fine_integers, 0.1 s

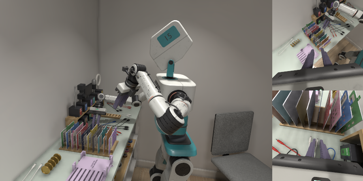R 582 -158 38, 11 56 -82, 98 -18 1, 19. L 387 192 379, 38 -37 -85, -70 -71 0, 30. Base. Camera 338 1177 767, -5 -96 -29, -100 3 5
58153,-15783,3805,-20585,-17183,-6544,1890,38651,19216,37922,26194,-10760,7521,3024,0,0,0

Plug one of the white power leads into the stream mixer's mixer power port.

58136,-15780,3405,-20843,-16940,-6624,1890,38648,19215,37921,26193,-10760,7521,3024,2,1,2
